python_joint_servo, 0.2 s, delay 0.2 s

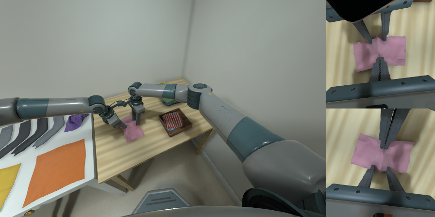R joints 76 1 -92 67 87 -75 -57, 616 132 34, -11 18 -98, 84 54 0, 42. L joints 87 48 -111 113 -105 54 10, 571 203 49, 15 -23 -96, -85 -52 0, 2. Torso joints 734. Base. Camera 136 -7 660, 68 -8 -73, -11 -99 0
right.servo_j([1.319, 0.011, -1.610, 1.175, 1.525, -1.314, -0.991])
right.gripper.move(0.042)
left.servo_j([1.520, 0.840, -1.933, 1.973, -1.830, 0.946, 0.183])
left.gripper.move(0.002)
torso.move(0.734)
base.move(0.000, 0.000, 0.000)

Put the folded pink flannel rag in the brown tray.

right.servo_j([1.312, 0.006, -1.609, 1.161, 1.527, -1.312, -1.003])
left.gripper.move(0.003)
